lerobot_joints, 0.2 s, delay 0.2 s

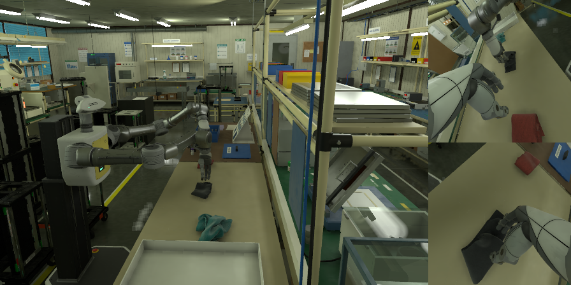R joints 89 25 -68 74 91 -86 -21, 691 9 880, -1 -47 -88, 6 88 -47, 57, tips 13 14 134, 25 87 136, 6 87 136, -11 87 131. L joints 62 64 -26 88 105 -91 -34, 668 339 992, 0 -1 -100, -31 95 -1, 43, tips 14 -21 134, 25 -81 136, 7 -81 135, -11 -81 132. Torso joints 573. Base. Camera 840 -1691 1560, -5 96 -27, 100 4 -1
{"right_j1.pos": 88.5, "right_j2.pos": 24.9, "right_j3.pos": -68.1, "right_j4.pos": 73.7, "right_j5.pos": 91.4, "right_j6.pos": -85.9, "right_j7.pos": -20.5, "right_grip.pos": 55, "right_thumb_x.pos": 12.6, "right_thumb_y.pos": 14.2, "right_thumb_z.pos": 134.3, "right_index_x.pos": 25.1, "right_index_y.pos": 87.3, "right_index_z.pos": 135.8, "right_middle_x.pos": 6.4, "right_middle_y.pos": 87.1, "right_middle_z.pos": 135.5, "right_ring_x.pos": -11.5, "right_ring_y.pos": 86.9, "right_ring_z.pos": 131.4, "left_j1.pos": 61.7, "left_j2.pos": 63.7, "left_j3.pos": -25.7, "left_j4.pos": 87.9, "left_j5.pos": 105.2, "left_j6.pos": -91.2, "left_j7.pos": -33.7, "left_grip.pos": 42, "left_thumb_x.pos": 13.7, "left_thumb_y.pos": -21.0, "left_thumb_z.pos": 134.4, "left_index_x.pos": 24.7, "left_index_y.pos": -81.0, "left_index_z.pos": 135.6, "left_middle_x.pos": 6.6, "left_middle_y.pos": -80.5, "left_middle_z.pos": 135.0, "left_ring_x.pos": -11.3, "left_ring_y.pos": -81.1, "left_ring_z.pos": 131.7, "t1.pos": 573.0, "forward.pos": 0.0, "left.pos": 0.0, "turn_left.pos": 0.0}

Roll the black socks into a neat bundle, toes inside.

{"right_j1.pos": 79.5, "right_j2.pos": 37.6, "right_j3.pos": -61.4, "right_j4.pos": 89.9, "right_j5.pos": 88.8, "right_j6.pos": -73.5, "right_j7.pos": -11.6, "right_grip.pos": 54, "right_thumb_x.pos": 12.5, "right_thumb_y.pos": 14.5, "right_thumb_z.pos": 134.3, "right_index_x.pos": 25.1, "right_index_y.pos": 87.3, "right_index_z.pos": 135.8, "right_middle_x.pos": 6.4, "right_middle_y.pos": 87.0, "right_middle_z.pos": 135.6, "right_ring_x.pos": -11.4, "right_ring_y.pos": 87.1, "right_ring_z.pos": 131.8, "left_j1.pos": 61.7, "left_j2.pos": 63.8, "left_j3.pos": -25.7, "left_j4.pos": 87.9, "left_j5.pos": 105.2, "left_j6.pos": -91.3, "left_j7.pos": -33.7, "left_grip.pos": 42, "left_thumb_x.pos": 13.2, "left_thumb_y.pos": -21.2, "left_thumb_z.pos": 134.3, "left_index_x.pos": 24.6, "left_index_y.pos": -81.4, "left_index_z.pos": 135.7, "left_middle_x.pos": 7.1, "left_middle_y.pos": -81.3, "left_middle_z.pos": 135.3, "left_ring_x.pos": -11.3, "left_ring_y.pos": -81.2, "left_ring_z.pos": 131.8, "t1.pos": 573.0, "forward.pos": 0.0, "left.pos": 0.0, "turn_left.pos": 0.0}
